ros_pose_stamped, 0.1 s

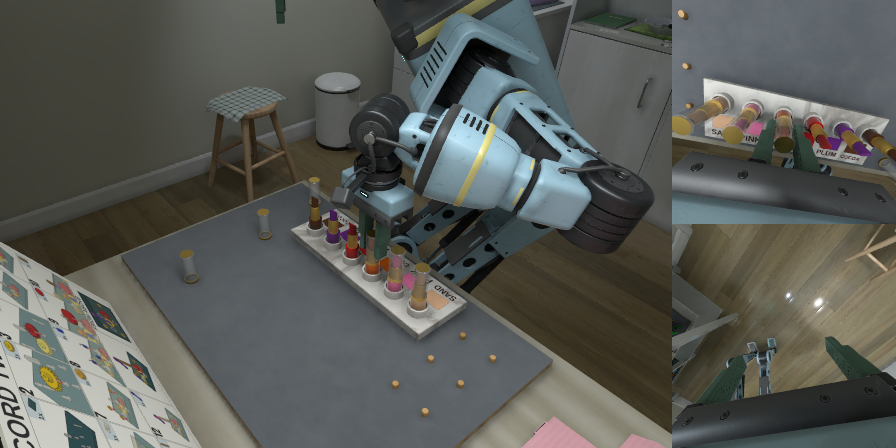R 438 -345 245, 0 0 -100, 0 -100 0, 110. L 281 471 94, 0 0 -100, 57 -82 0, 23. Base. Camera 384 1123 614, -5 -81 -59, -100 6 0
right_pose: {position: {x: 0.4379, y: -0.3450, z: 0.2451}, orientation: {x: -1.000, y: 0.000, z: 0.000, w: 0.000}}
right_gripper: {position: 0.1100}
left_pose: {position: {x: 0.2815, y: 0.4712, z: 0.0938}, orientation: {x: -0.954, y: -0.300, z: 0.000, w: 0.001}}
left_gripper: {position: 0.0232}
base: {forward: 0.0000, left: 0.0000, turn_left: 0.000}

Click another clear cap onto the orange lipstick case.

right_pose: {position: {x: 0.4381, y: -0.3446, z: 0.2457}, orientation: {x: -1.000, y: 0.000, z: 0.000, w: 0.000}}
left_pose: {position: {x: 0.2815, y: 0.4713, z: 0.1048}, orientation: {x: -0.954, y: -0.301, z: 0.002, w: -0.001}}
left_gripper: {position: 0.0000}
base: {forward: 0.0000, left: 0.0001, turn_left: 0.000}
